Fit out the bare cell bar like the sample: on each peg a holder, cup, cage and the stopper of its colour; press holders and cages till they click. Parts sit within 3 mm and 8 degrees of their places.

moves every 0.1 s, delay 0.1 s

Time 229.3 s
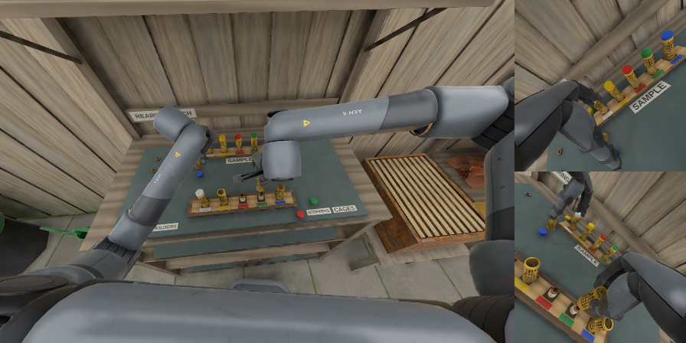C553 R502613328499600499481500598020t517527624i525563624m506563625r486543558e591535299 L453616362500600500502500400096t516513622i529396624m506394625r487460567e414611269 E503553

R501507499500500499500
R501514497501500498500
R501516498
R500516499
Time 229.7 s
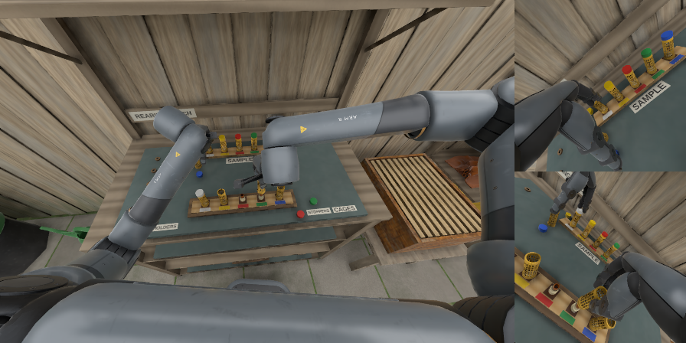C553 R502617327501600500481500598020t517527624i525563624m506563625r486543558e590536300 L453616362500600500502500400096t516513622i529396624m506393625r487460567e414611269 E503553

R500515500
R500515500
R500514500
R500512499
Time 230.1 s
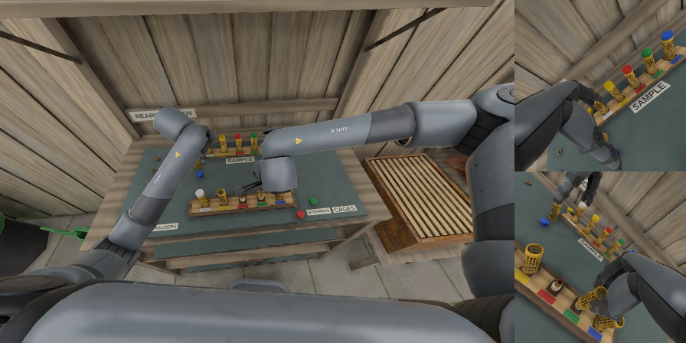C553 R502624327501600500481500598020t517527624i525563624m506563625r486543558e589540301 L453616362500600500502500400096t516513622i529396624m506393625r487460567e414611269 E503553

R500511499
R500510500t502507499
R500509500
R500507500
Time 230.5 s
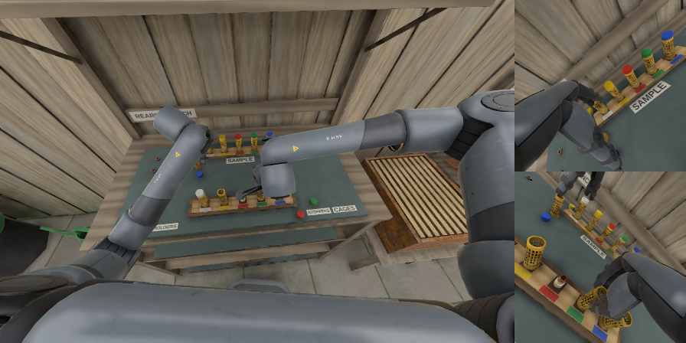C553 R502629327501600500481500598020t517527624i525563624m506563625r486543558e588543302 L453616362500600500502500400096t516513622i529396624m506393625r487460567e414611269 E503553

hold
hold
hold
R500501500500501500500t500504499i500498500m500498499 L492503504t500495502i499505501m500505500
Rt500499500i500499500m500499500 L483507508500501500500t500490502i499511501m500511500
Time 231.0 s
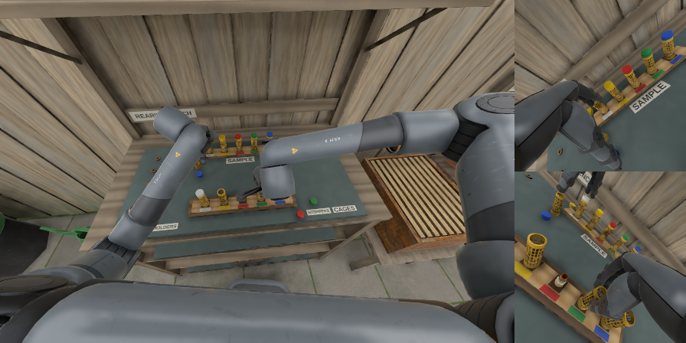C553 R502630327501600500481500598020t518527624i525563624m506563625r486543558e588544302 L453616362500600500502500400096t516513622i529396624m506393625r487460567e414611269 E503553

R500501500500501500500i500501500m500501500 L477514510t500489501i499510500m500511499
R500499500t500498500i500502500m500502500 L475519511t500489501i499507499m500511500
R500492500t500498500i500503500m500503500 L474519511i499507499m500512500
R500484499t500497500i500503500m500503500 L477517510i499510500m500512500
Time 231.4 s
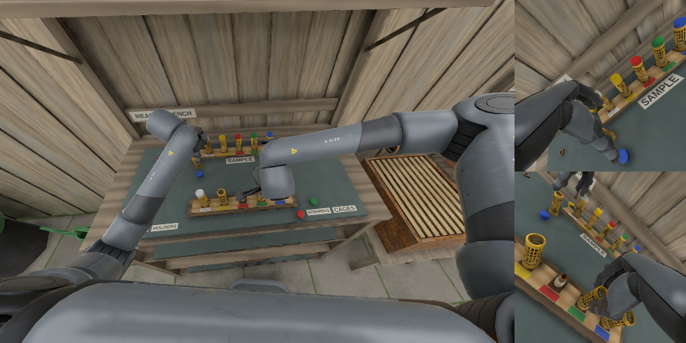C553 R502630327501600500483500598023t518525624i525564625m506565625r486543558e588544302 L444621366500600499501499400078t516502625i528408625m506406624r487460567e412611267 E503553

R501483494t500494500i501508500m500509500r500499503 L481511508t500496498i499511500m500512500
R503486488500500501500t500495500r500499505 L486506506t500493499i499511500m500512500
R503493484499500501500t499497500m500505500r500499505 L492502503t500491500i499510500m500510500
R503500484499500501500i500502500r500499505 Lt500489500i499505500m500505500
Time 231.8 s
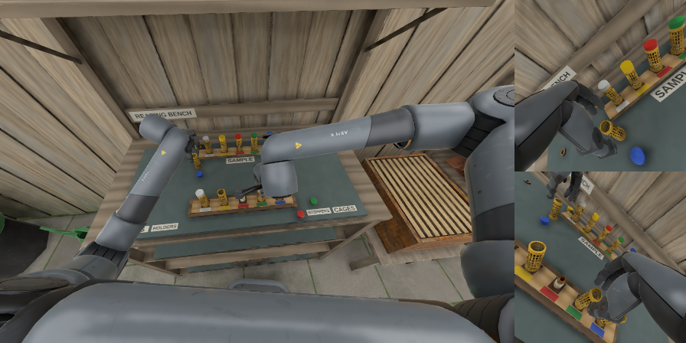C553 R503624324500600500483500598035t517520624i526572625m506572625r487542560e590540300 L436627370501600499501499400057t517494624i526421625m506421625r487460567e410610266 E503553

R502504490r500499504 Lt500489500i500504500m500503500
R502507497r500499503 Lt500499500m500501500
R501510500500498500500 Lt500499499i500504499m500503499r500500499
R501512500500496500500 Lt500499500i500501500m500501500r500500501
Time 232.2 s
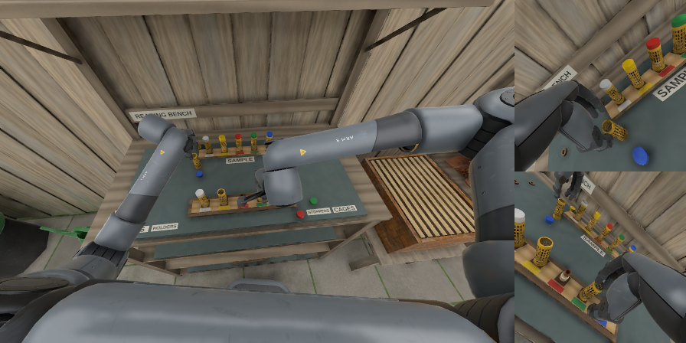C553 R503625320499600500483500598038t517519624i526573625m506573625r487541566e591541300 L435627370500600500501500400039t517483624i526427625m506427625r487460567e409610266 E503553

R503516499499494500500 Lr500500501
R504518499498493499500i500502501m500503502 Lt500494500i500501500m500502500r500500499
R503518500497500499500i500503501m500505502 Lt500496500i500499500m500499500r500500499
R501516499496508499500i500504501 Lm500499500
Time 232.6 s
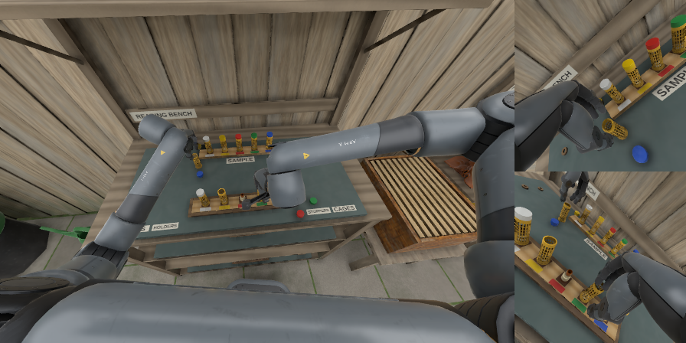C553 R503626322498600503475497597035t517519624i526572624m506570623r487540566e593541300 L435627371500600500501500400037t517482624i526429625m506429625r487460567e409610267 E503553

R500507498496508498500i500504502m500506503 Lr500500501
R502498499i500505502m500506503
R506490504496501499500
R511484510
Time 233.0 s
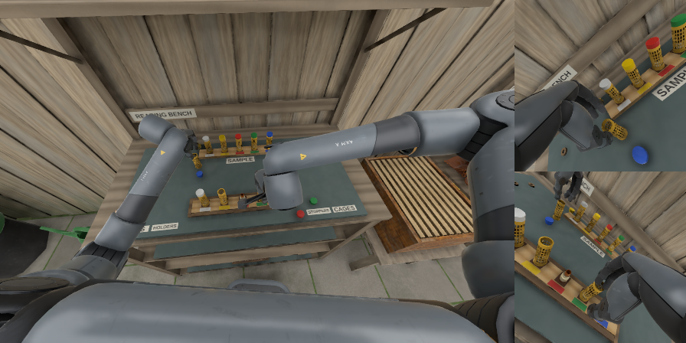C553 R504625320499600501483498598039t517519624i526574625m506574625r487540566e591541300 L435627370500600500501500400035t517479624i526428625m506428625r487460567e410610266 E503553

R522484516499501500500i500499499m500499499
R531490522500502500500i500498499m500497499
R536496524
R538500523500501500500i500499500
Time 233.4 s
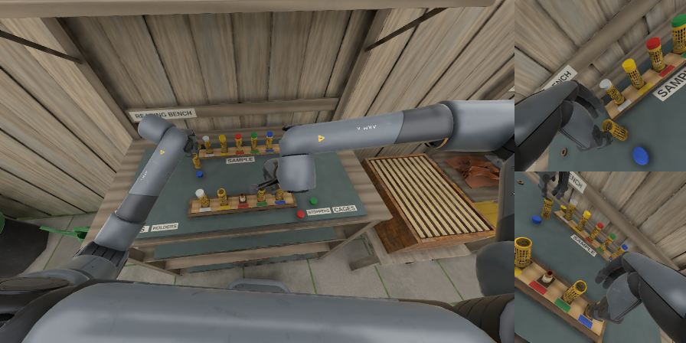C553 R512619327499600500485500599039t517519624i526575625m506575625r487540566e599536294 L435627370500600500501500400035t517479624i526428625m506428625r487460567e409610266 E503553

R538503521500502500500e520493478
R537505517
R537507511500501499500
R538509506500502499500
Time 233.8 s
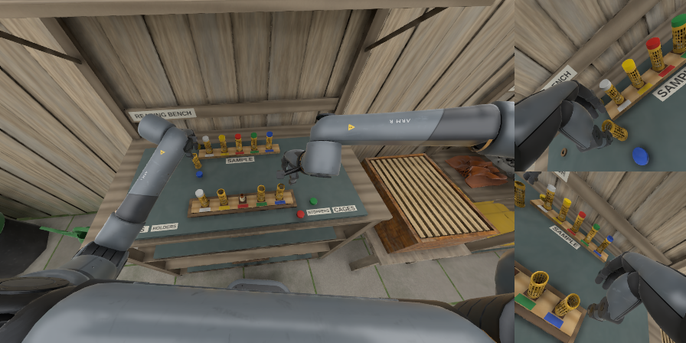C553 R528620335498600500486500599038t517519624i526574625m506574625r487540566e609534283 L435627370500600500501500400035t517479624i526428625m506428625r487460567e409610266 E503553

R538514494
R537517481500501500500
R532522471500501500500
R526525469500502500500
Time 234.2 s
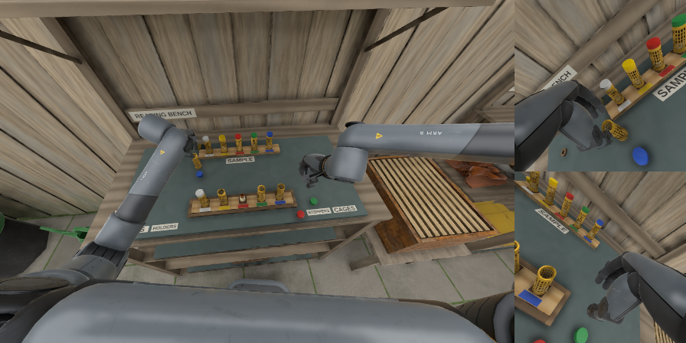C553 R544626333499600500488500599038t517519624i526574625m506574625r487540566e617534272 L435627370500600500501500400035t517479624i526428625m506428625r487460567e409610266 E503553

R516524478
R507519489
R502511497
hold
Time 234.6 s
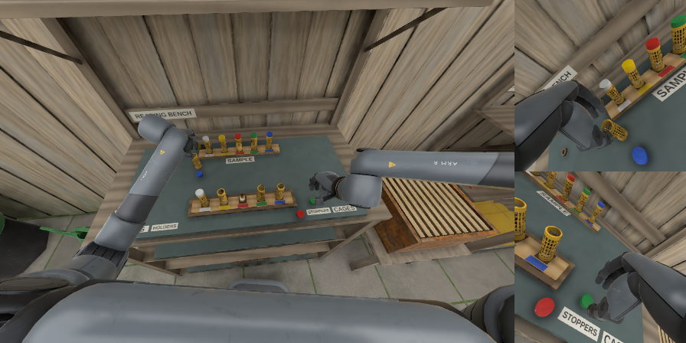C553 R552635324499600500490500600038t517519624i526574625m506574625r487540566e620537265 L435627371500600500501500400035t517479624i526428625m506428625r487460567e409610266 E503553

hold
hold
hold
L500505500
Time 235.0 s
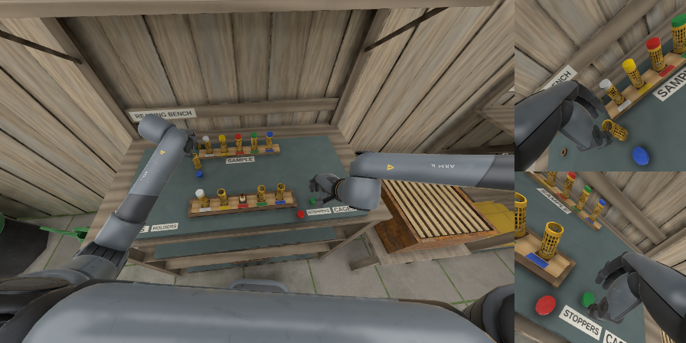C553 R552636324499600500490500600038t517519624i526574625m506574625r487540566e620537265 L435627370500600500501500400035t517479624i526428625m506428625r487460567e409610266 E503553

L500511501
L500515500
L500515500
L500512500
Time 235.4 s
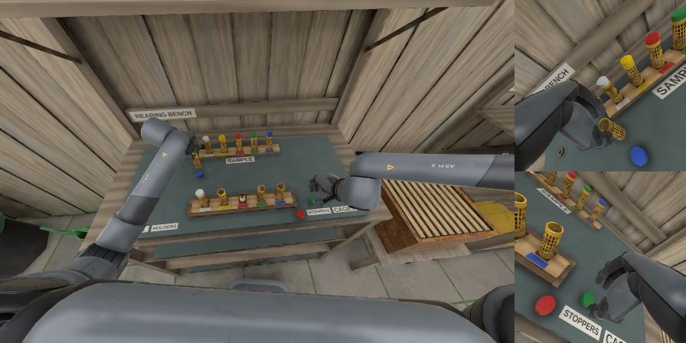C553 R552636324499600499490500600038t517519624i526574625m506574625r487540566e620537265 L435631370500600499501499400035t517479624i526428625m506428625r487460567e410610265 E503553

L500507500
L500504500
hold
hold
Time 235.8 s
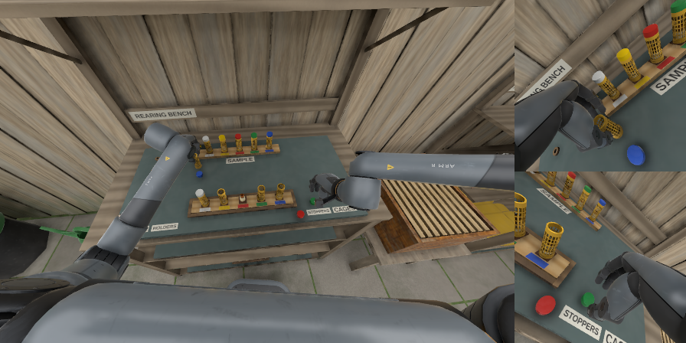C553 R552636324499600499490500600038t517519624i526574625m506574625r487540566e620537265 L435634371500600500501500400035t517479624i526428625m506428625r487460567e410611264 E503553

hold
Lt500495500i499506500m500505500
hold
Lt500495500i499506500m500505500
Lt500495500i499506500m500505500
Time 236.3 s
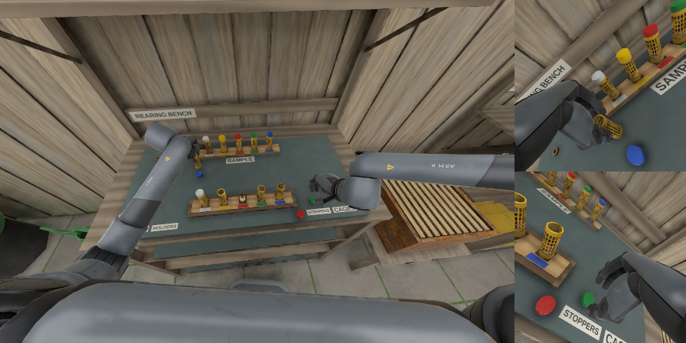C553 R552636324499600499490500600038t517519624i526574625m506574625r487540566e620537265 L435635371500600500501500400026t517475624i525433625m506432625r487460567e410611264 E503553

Lt500496500i499506500m500505500
Lt500499500i500504500m500505500
Lt500498499m500501499
Lt501493498i500503499m500501499r500500498
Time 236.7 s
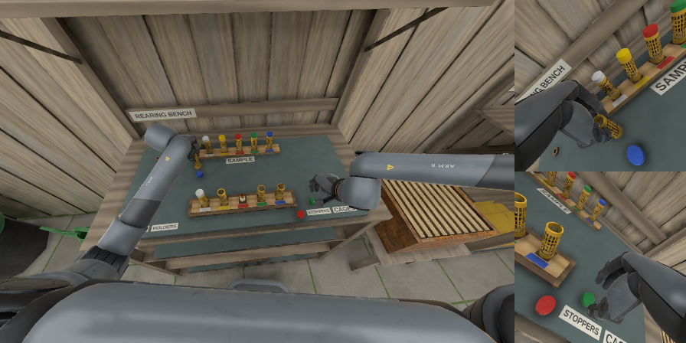C553 R552636324499600499490500600038t517519624i526574625m506574625r487540566e620537265 L435634371500600500501500400021t517474624i525437625m506436625r487460567e410611264 E503553

Lt501488497i500505498m500502498r500500497
Lm500503499
L501495499m500504499r500500497
L502486498i500506498r500500497
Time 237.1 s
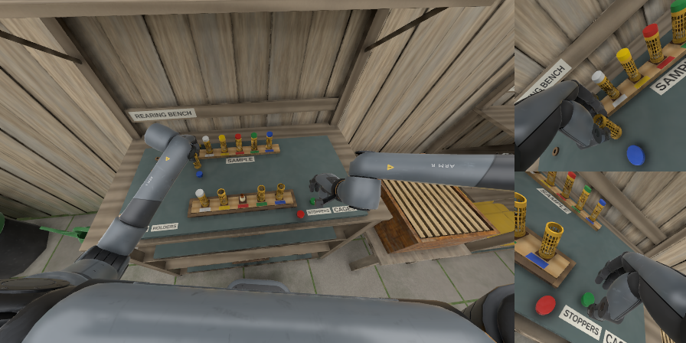C553 R552636324499600499490500600038t517519624i526574625m506574625r487540566e620537265 L435634370500600500501500400019t516472623i525437625m506436624r487460564e410611264 E503553

L508478493r500500497
L518473485e498498501
L528474477r500500497
L536479470
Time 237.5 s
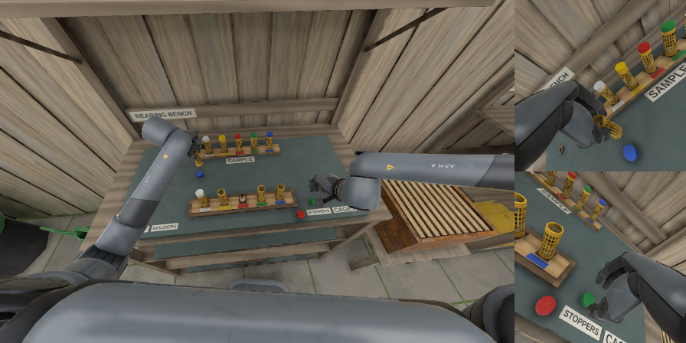C553 R552636324499600499490500600038t517519624i526574625m506574625r487540566e620537265 L440625366500600500501500400019t516472623i525437625m506436624r487460561e410611264 E503553

L541485466
L542489465499501500500t502490498r500499498
L543492464
L543495464
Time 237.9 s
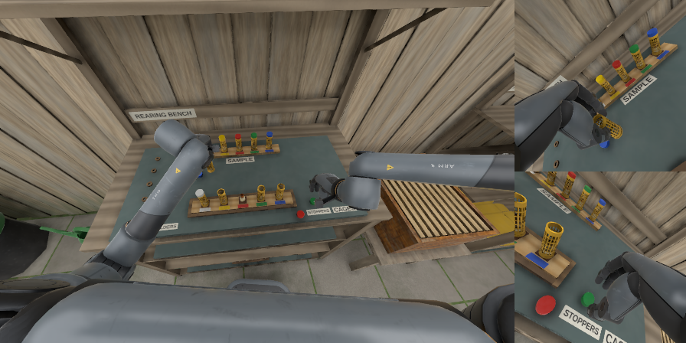C553 R552636324499600499490500600038t517519624i526574625m506574625r487540566e620537265 L457618351500600500500500400019t516472623i525437625m506436624r487459558e413614262 E503553

L543497464r500499499
L543498464
L540499467
L535500472
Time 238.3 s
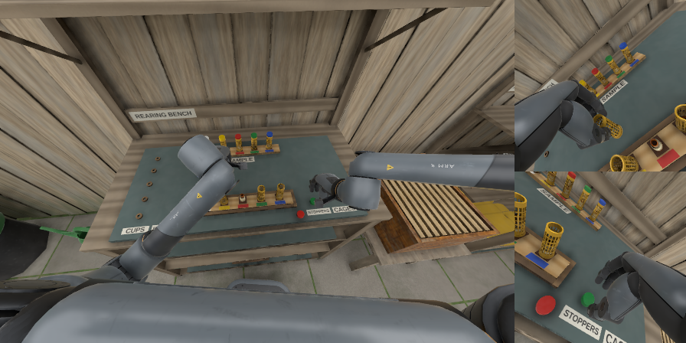C553 R552636324499600499490500600038t517519624i526574625m506574625r487540566e620537265 L476617336500600500500500400019t517472623i525437625m506436624r487458557e419617259 E503553

L528500478
L520500483
L512500489
hold
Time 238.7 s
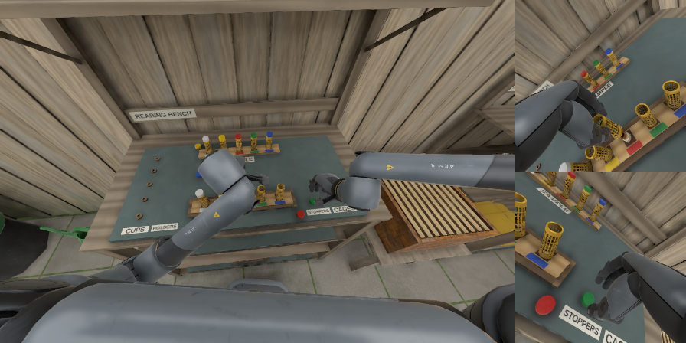C553 R552636324499600499490500600038t517519624i526574625m506574625r487540566e620537265 L486617327500600500500500400019t517472623i525437625m506436624r487458557e425619259 E503553

L501500499499500499500
hold
hold
R499508500t500503500i500499500m500498500 L500507499501500501500
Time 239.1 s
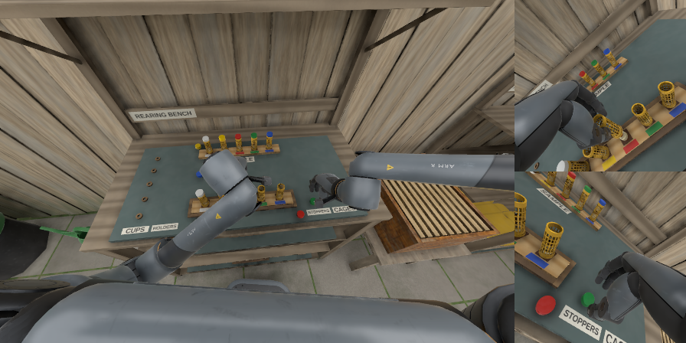C553 R552636324499600499490500600038t517519624i526574625m506574625r487540566e620537265 L487617326501600499500499400019t517472623i525437625m506436624r487458557e426619259 E503553

R499516500t501507499i500497500m500496499r500500499 L499513498502500502500e490498494
R499518500t500503500i500499500m500499500r500500501 L499516499
R499516501t500499500 L499515500
R500513501r500500501 L500514500
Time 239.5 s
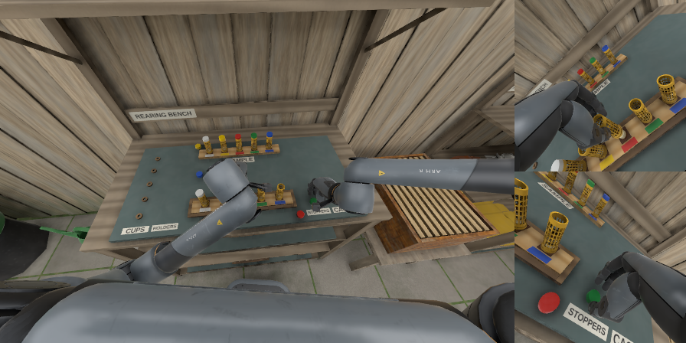C553 R552643324499600499490501600032t517523624i526572625m506572624r487540566e620540268 L487622326499600501500501400019t517472623i525437625m506436624r487458557e423619257 E503553

R500509500 L500513499
L500512499
R500501499 L500510500
L499509500
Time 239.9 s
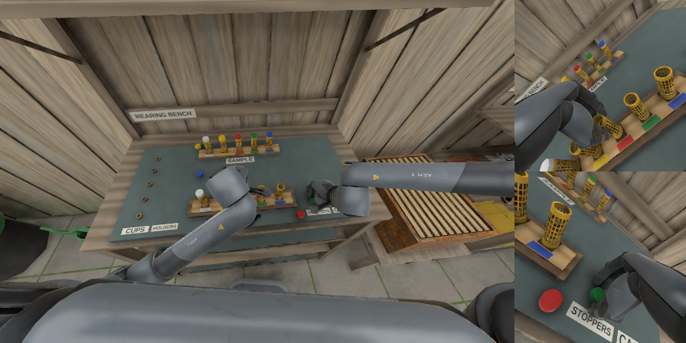C553 R552646324499600499490500600035t517521624i526573625m506572625r487540567e619543270 L487627326499600501500501400019t517472623i525437625m506436624r487458557e421619254 E503553

L500507500
L500504500
hold
hold
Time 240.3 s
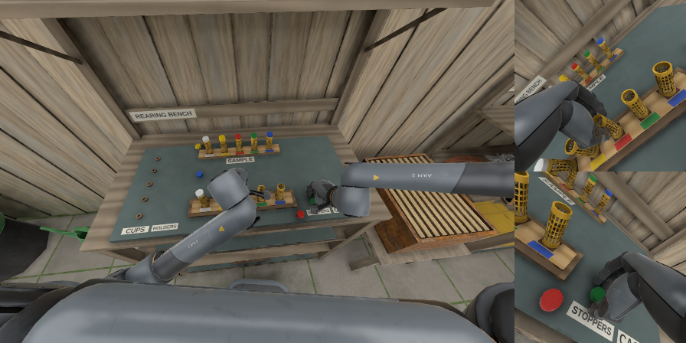C553 R552646324499600499490500600035t517521624i526573625m506572625r487540567e619543270 L487630326499600501500501400019t517472623i525437625m506436624r487458557e421619252 E503553

Rt500506500i500495500m500495500 L500500500500499501500t501495499i500503499m500502499
R499499501 Lt500499500i500501500m500501500
Rt500506500i500495500m500494500 L500500500500499500500t500501500i500499500m500499500
R500500500t500505500i500495500m500494500 L500499500t500502500i500498500m500498500
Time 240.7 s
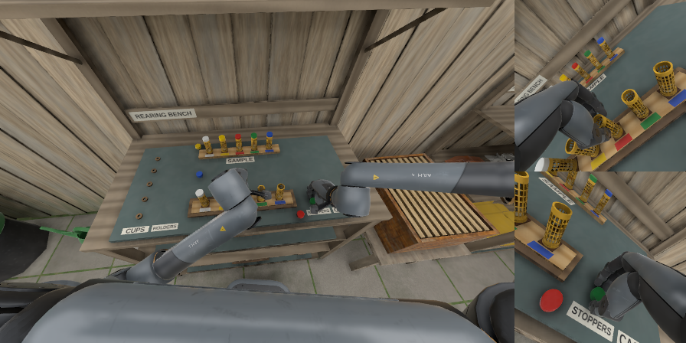C553 R551646324499600499490500600026t517526624i525568625m506568625r487540567e619543270 L487630326498600501501501400021t516473624i525436625m506436625r487458557e421619252 E503553

Rt500504500i500495500m500494500 L500492500t500502500i500498500m500497500
Rt500499500i500495500m500499500 L500484499t500502500i500497500m500497500
R500500500t500504499i500499500m500498499 L500483494t500507500i501491500m500492500r500501504
Rt501509498i500498499m500497498r500500498 L500487489500500499500t500505500r500502506
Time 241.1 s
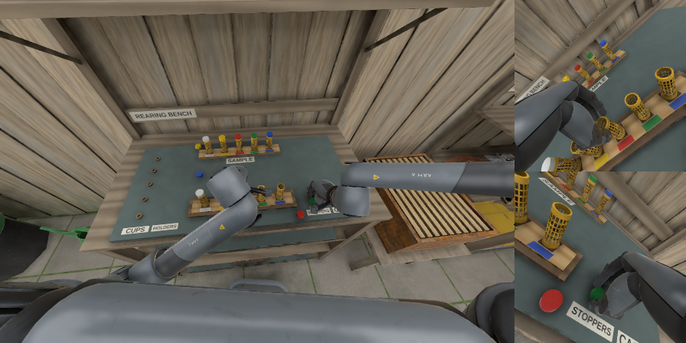C553 R552646324499600499490500600022t517526624i525564625m506565625r487540567e619543270 L487626325499600501502501400026t516475624i525433625m506432625r487458557e422619254 E503553

Rt501511497m500496498r500500497 L500493485499500499500r500502506
Rt501508498m500497499r500500497 L500500485499500499500r500501506
Rr500500497 L500504490499500499500r500500504
R500499500t500506499i500496499m500496499r500500497 L499507497e493499496
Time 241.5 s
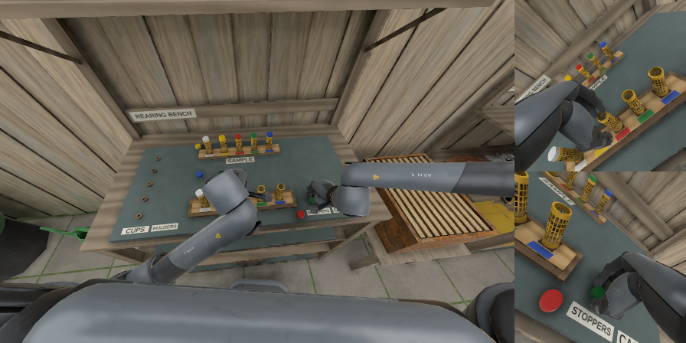C553 R552646324499600499490500600020t517529623i525566625m506565625r487540564e619543270 L487624319500600500502500400037t516480624i526426625m506426625r487460565e422620251 E503553

R499492502r500500497 L499510500500502500500
R498485506r500500497 L499512500500504500500r500500501
R495482515r500500497e496490505 L498516499499507500500
R492482524t501508498e493491511 L497518499497507501500
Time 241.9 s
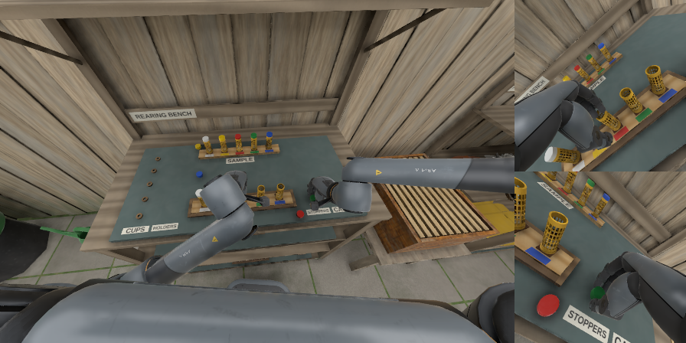C553 R551642326499600500490500600020t517528624i525565625m506565625r487540560e619541270 L487625320502600502498502400036t516480624i526427624m506428623r487460566e419619250 E503553

R489483530500499500500r500501498e492494513 L498518500496500501500m500497502
R489485531e491495514 L500516501496492501500m500497502
R489487534m500495498e489496517 L501508500
R487489537r500501499 L500499500495497502500m500496503
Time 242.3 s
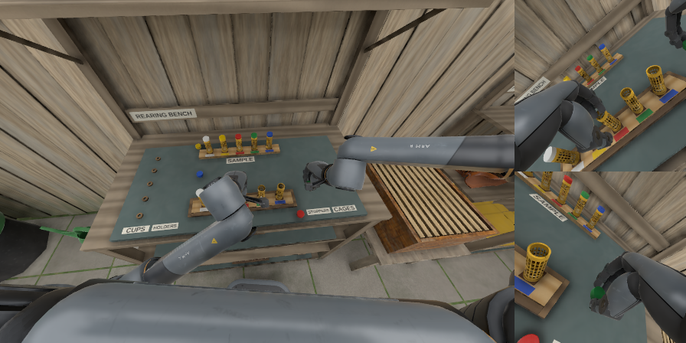C553 R547634338499600500489500599020t517529624i525565625m506565625r487541558e616538275 L487625320502600504501504400036t516480624i526427624m506428623r487460567e418619249 E503553

R485490538 L495492506496500501500i500498501
R485490537500499500500 L489486515498501500500
R486489536 L482486525499502500500i500501500m500501499
R486490535t500509498i500496499r500501499 L475490535499503500500i500501500
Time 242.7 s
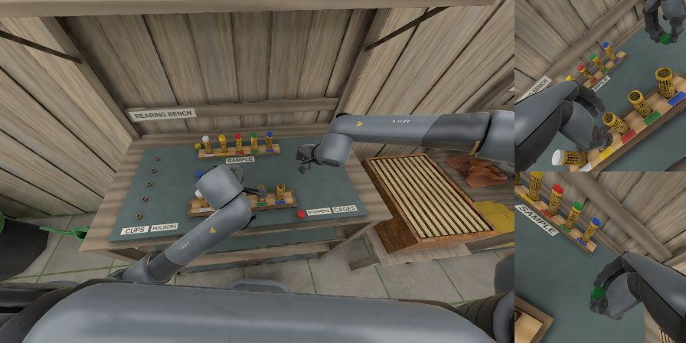C553 R541630353499600499488501599020t517528624i525565625m506565625r487542557e609538283 L484621323501600500500500400039t516480624i526425625m506424626r487460567e421619252 E503553

R483490534 L470494541500503500500
R480491533500499501500 L468496543500502500500
R479491532t501509498 L468497542500502500500
R478490528 L469497542501503500500e488489516
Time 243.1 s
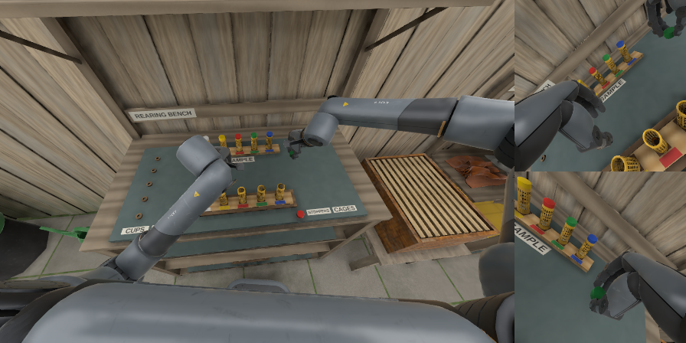C553 R533626368499600499488501599020t517529624i525565625m506565625r486543556e601539292 L471619341501600499496499400038t516480624i526426625m506426625r487460567e418616259 E503553

R474489512501499500500 L469497542
R469489494501498500500 L468498541501502500500
R467491476501498500500 L468498541501502500500
R469493465e493489503 L469499541501502500500
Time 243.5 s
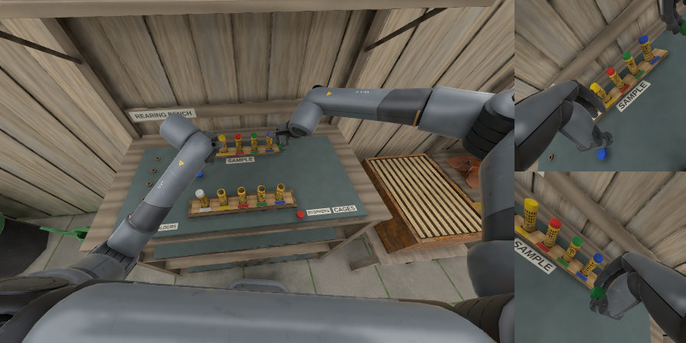C553 R521622371499600499486500599020t517529624i525565625m506565625r486543556e593539298 L458618359501600499492499400038t516480624i526426625m506426625r487460567e414612266 E503553

R476495463500499500500 L469499541501503500500
R483498466 L469500542
R486499468500499500500 L469501542500502500500
R486499468500499500500 L469502542500503500500
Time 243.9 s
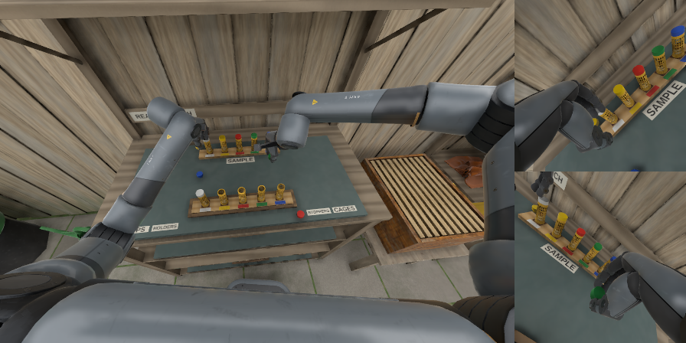C553 R512620356499600500484500599020t517529624i525565625m506565625r486543556e592536299 L445618378501600499489499401038t516480624i526426625m506426625r487460567e412606276 E503553

R487499468 L469503542501503500500
R488499467499499500500 L470506540501502501500
R489499467 L477511531501502501500
R489500467500499500500 L486519520
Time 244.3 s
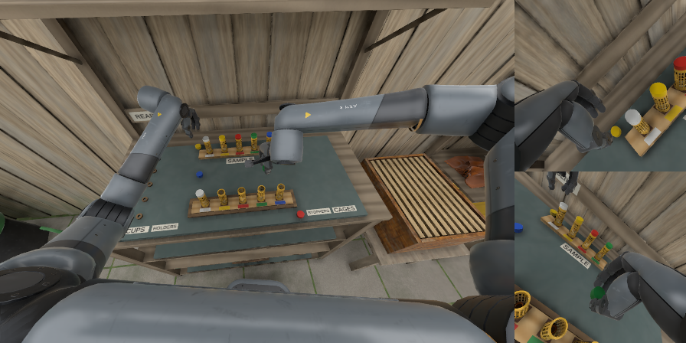C553 R506620342498600500483500599020t517529624i525565625m506565625r486543556e591535299 L432620395501600499485499401038t516480624i526426625m506426625r487460567e411598287 E503553

R489500466 L493528510501501500500
R490500467500499500500 L498533502
R494500480 L500531499
R498500493 L501522499
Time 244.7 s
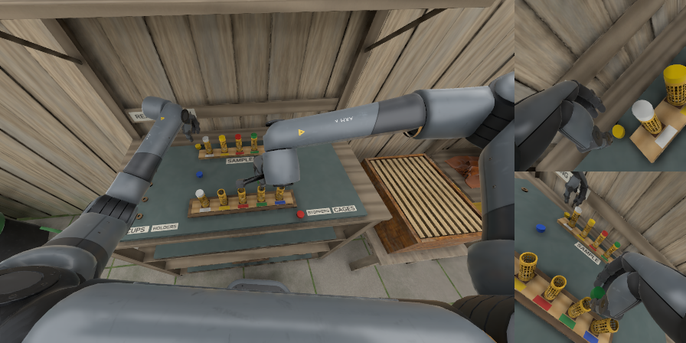C553 R502619328498600500482500598020t517529624i525565625m506565625r486543556e589534300 L429632399501600499483499401038t516480624i526426625m506426625r487460567e413597289 E503553

L501512500500500501500
hold
hold
hold
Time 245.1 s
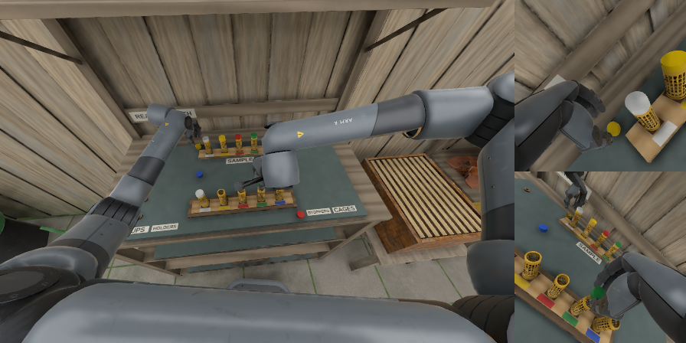C553 R502619327498600500482500598020t517529624i525565625m506565625r486543556e589534300 L429636399501600499483499401038t516480624i526426625m506426625r487460567e414598288 E503553

hold
hold
R502502499499500500500 L501509500t501499500i500502500m500502500
R503504497499500499500 L502518500
